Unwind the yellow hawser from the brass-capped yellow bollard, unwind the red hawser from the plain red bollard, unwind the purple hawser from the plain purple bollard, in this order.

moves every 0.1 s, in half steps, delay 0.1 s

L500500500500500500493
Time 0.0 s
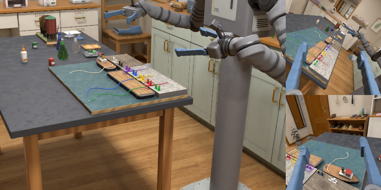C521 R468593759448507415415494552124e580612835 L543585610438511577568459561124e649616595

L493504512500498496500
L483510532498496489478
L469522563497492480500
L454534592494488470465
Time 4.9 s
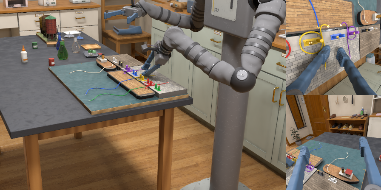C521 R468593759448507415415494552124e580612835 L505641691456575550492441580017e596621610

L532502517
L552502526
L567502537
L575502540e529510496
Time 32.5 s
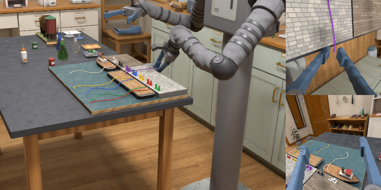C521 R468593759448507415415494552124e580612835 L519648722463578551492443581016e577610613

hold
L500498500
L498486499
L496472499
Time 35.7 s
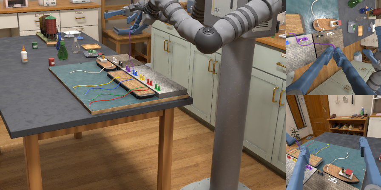C521 R469593759448507415415494552124e580612835 L491598710455570556493435575001e562583607

L414446407502492501500
L382456422502492501500
L366470431502492501500
L360490435501490503500
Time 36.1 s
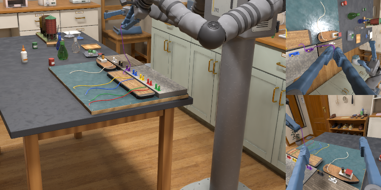C521 R469593759448507415415494552124e580612835 L476590696453569555490434574001e561576605

L360516440501486503500
L365546444501484503500
L373570451501484503500
L380590456501484503500
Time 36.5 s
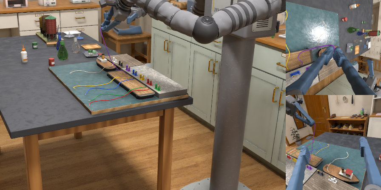C521 R468593759448508415415494552124e580612835 L454594688449568553485433573001e556575612

L388604461500484504500
L399616463500484504500
L410626467500482504500
L423636470501482503500
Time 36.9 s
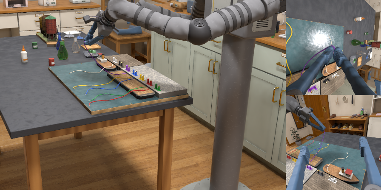C521 R468593759448508415415494552124e580612835 L438611682445567549481432571001e552580622

L436642477501480503500
L453644482499480502500
L468638488499482504500
L481622493499484504500
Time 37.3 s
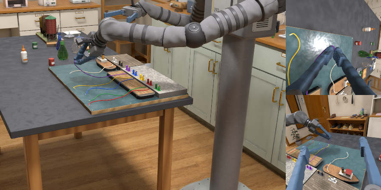C521 R468593759448508415415494552124e580612835 L429632679440566545475431568001e550586634

L489600496499486502516
L494566500
L496538499
hold
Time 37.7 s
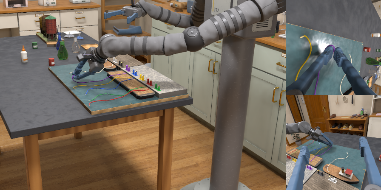C521 R468593759448507415415494552124e580612835 L427645679437566541472431566016e551590639

hold
hold
hold
hold
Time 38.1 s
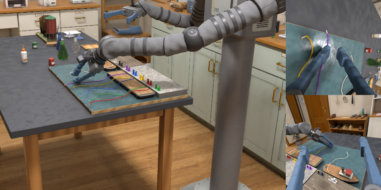C521 R468593759448507415415494552124e580612835 L427645679437566541471431567017e550590640

hold
L505482498500500500507
L512460492500500500522
L524430483e522506431
L536406478500500500540
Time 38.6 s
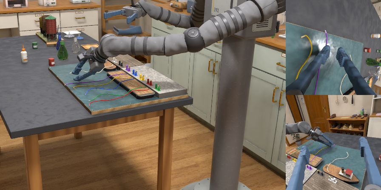C521 R468593759448507415415494552124e580612835 L429641678436566540471431567017e552590635

L549394472500500500540
L559390465500502500540
L567394459500502500540
L570400456500502500540
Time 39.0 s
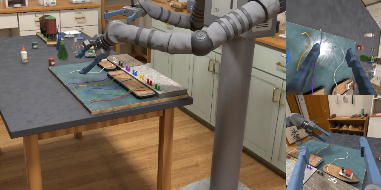C521 R468593759448507415415494552124e580612835 L437624672436566540471431567082e557589619

L565418461500502500540
L553436469501502498519
L533460481
hold
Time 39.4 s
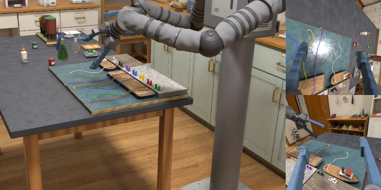C521 R469593759448507415415494552124e580612835 L446613667436566540471432567124e562586608

L507492498
hold
hold
hold
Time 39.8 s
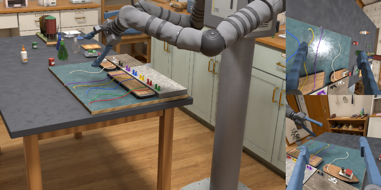C521 R468593759448507415415494552124e580612835 L446612667437566541471431567124e563586607

hold
hold
hold
hold
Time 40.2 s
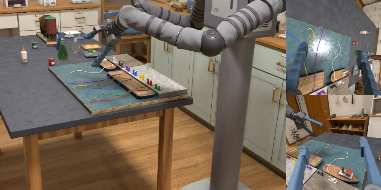C521 R468593759448507415415494552124e580612835 L446612667437566541471431567124e563586607

hold
hold
hold
hold
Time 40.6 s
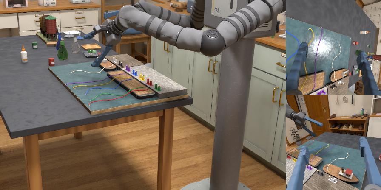C521 R468593759448507415415494552124e580612835 L446612667437566541471431567124e563586607

done
